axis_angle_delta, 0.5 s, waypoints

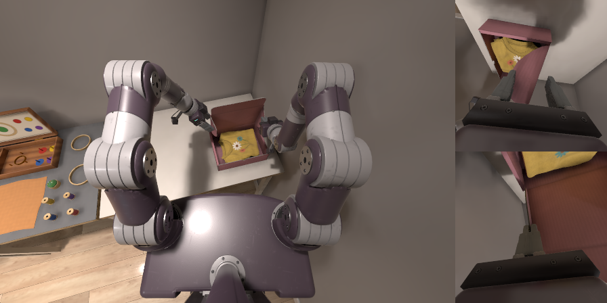R 516 -169 995, 84 16 -51, -17 99 3, 3. L 505 83 991, 10 -48 -87, 98 21 0, 62. Base. Head 0 62. Camera 7 0 1648, 47 0 -88, 0 -100 0

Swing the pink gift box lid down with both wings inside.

right position: -1.5 -0.4 -1.4; rotation: 0.37 -0.93 0.01 5.6; gripper: 0.3
left position: -1.3 -0.6 -0.9; rotation: -0.15 0.02 -0.99 2.0; gripper: 6.2
base: 0.0 0.0 0.0
